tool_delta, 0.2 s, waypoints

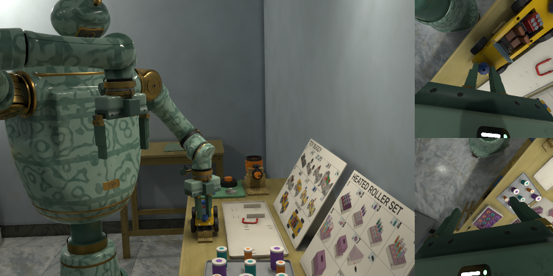R -194 183 941, 0 100 0, 63 0 78, 110. L -30 487 1329, 1 100 -1, 84 0 54, 25. Base. Camera 569, -1 17 98, 100 4 0

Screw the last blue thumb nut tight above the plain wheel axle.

R500500500 L500501500500500558492 B500500500
